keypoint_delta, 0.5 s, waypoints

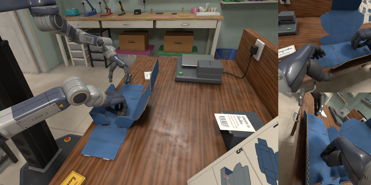R -115 432 524, 11 99 12, 65 -16 74, 0, tips 12 47 121, 19 49 125, 3 49 124, -13 51 122, -27 53 109. L -127 396 740, -15 77 -62, -97 0 23, 66, tips 15 -7 124, 21 -87 125, 4 -88 126, -12 -88 121, -28 -90 109. Base. Camera 448, -2 54 84, 100 4 0

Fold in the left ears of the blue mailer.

R500513499493501494499501501t506522489i500484493m501494497r500501500l500501500 L524518458505499497496499500t500500500i500500500m500500500r500500500l500499500 B500500500
